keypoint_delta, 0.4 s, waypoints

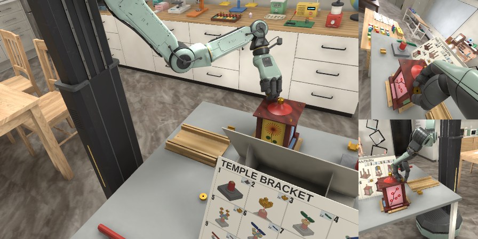R 312 627 963, 1 100 0, 16 0 -99, 17, tips 19 38 148, 31 75 149, 8 73 149, -13 51 67. Base. Camera 824, -7 60 80, 99 11 0

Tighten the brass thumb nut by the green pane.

R502498502514501493486501503t500499500i501500500m500500501r500499500 B500500500
